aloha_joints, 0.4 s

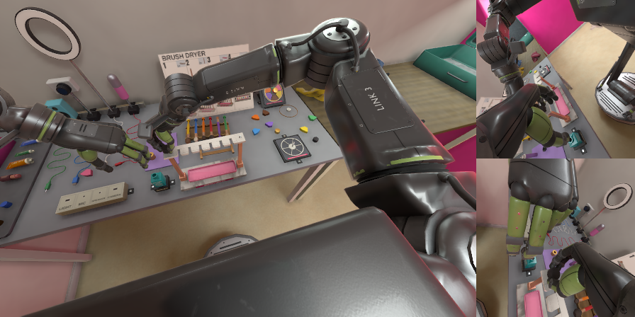R joints 102 12 -104 99 -101 44 -135, 440 119 230, -8 7 -99, 62 78 0, 16, tips 15 31 124, 24 61 124, 7 64 125, -10 43 56, -22 42 51. L joints 75 66 -62 117 115 -78 -42, 366 198 281, 1 0 -100, 4 100 0, 70, tips 15 -4 124, 24 -89 125, 7 -90 125, -10 -40 66, -22 -39 59. Torso joints 448. Base. Head -16 56. Camera 91 -17 625, 53 -15 -83, -27 -96 0
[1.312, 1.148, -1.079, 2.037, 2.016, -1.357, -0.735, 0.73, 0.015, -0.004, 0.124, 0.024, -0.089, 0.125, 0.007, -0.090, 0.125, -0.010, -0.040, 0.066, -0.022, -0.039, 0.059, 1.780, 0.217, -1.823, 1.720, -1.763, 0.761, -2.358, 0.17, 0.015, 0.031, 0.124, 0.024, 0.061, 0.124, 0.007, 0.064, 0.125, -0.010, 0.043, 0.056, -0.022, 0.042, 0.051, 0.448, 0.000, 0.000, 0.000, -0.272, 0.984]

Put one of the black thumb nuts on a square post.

[1.312, 1.149, -1.079, 2.039, 2.016, -1.357, -0.734, 0.73, 0.015, -0.005, 0.124, 0.024, -0.090, 0.125, 0.007, -0.090, 0.125, -0.010, -0.040, 0.066, -0.022, -0.040, 0.059, 1.786, 0.216, -1.818, 1.719, -1.752, 0.768, -2.363, 0.02, 0.016, 0.043, 0.121, 0.023, 0.058, 0.124, 0.006, 0.055, 0.122, -0.011, 0.043, 0.056, -0.021, 0.041, 0.051, 0.448, 0.000, 0.000, 0.000, -0.272, 0.984]
